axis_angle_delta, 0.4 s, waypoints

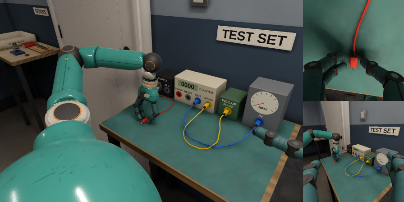R 384 -174 284, 40 91 -7, 92 -40 3, 126, tips 0 -75 146, 12 74 147, -12 74 147. L 401 335 21, -14 7 -99, 21 -97 -10, 25, tips 0 21 145, 12 -21 146, -12 -20 147. Base. Camera 16 -255 514, 50 70 -51, 80 -60 -5

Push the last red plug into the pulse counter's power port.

left position: 0.0 0.0 -0.5; rotation: -0.41 -0.59 -0.69 0.1; gripper: 1.1; thumb: 0.0 -0.5 0.0; index: 0.0 0.8 0.0; middle: 0.0 0.8 0.0
base: -0.1 0.0 0.0
